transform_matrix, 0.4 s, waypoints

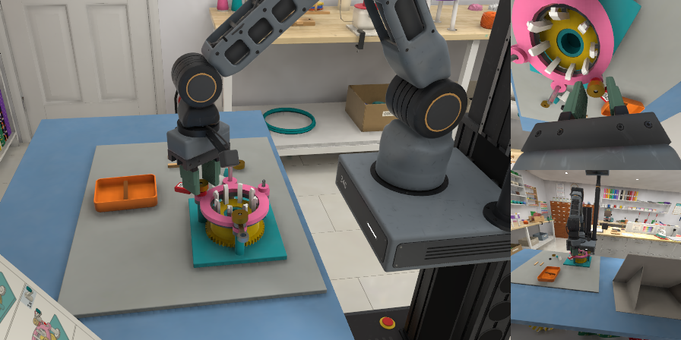R 495 66 110, -1 -1 -100, 82 57 -1, 33. Base. Camera 529 799 573, -15 -84 -52, -99 16 3
matrix: -0.570 0.822 -0.006 0.495 0.822 0.570 -0.005 0.066 -0.001 -0.008 -1.000 0.110; gripper: 0.033
base: 0.000 0.000 0.000

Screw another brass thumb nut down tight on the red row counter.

matrix: -0.867 0.499 -0.004 0.495 0.499 0.867 -0.006 0.066 0.001 -0.007 -1.000 0.111; gripper: 0.000
